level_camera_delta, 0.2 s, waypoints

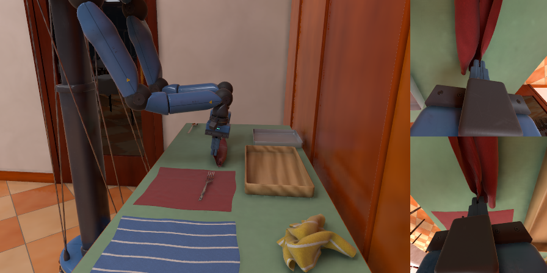R 34 413 1148, -15 99 2, 98 16 -13, 3. L 55 412 1372, -15 99 2, -98 -15 13, 2. Base. Camera 468, 0 29 96, 100 1 0

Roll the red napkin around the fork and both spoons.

R514496498501500506498 L514496498501500507498 B500500500
